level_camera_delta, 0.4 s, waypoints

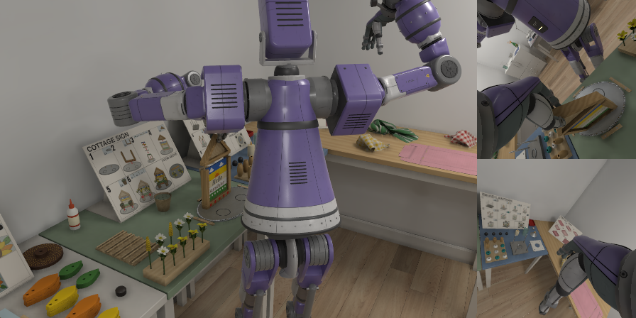R 471 210 1501, 0 100 0, -15 0 99, 96, tips 15 -12 123, 21 106 124, 4 106 125, -13 107 122. L -84 527 1465, 4 95 32, -84 -14 53, 19, tips 16 -30 126, 21 -64 127, 3 -64 128, -10 -40 66. Base. Camera 799, 0 39 92, 100 0 0

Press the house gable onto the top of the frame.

R500500500 L500509499500500500486t501477493i499512497m501509497r500500500 B500500500
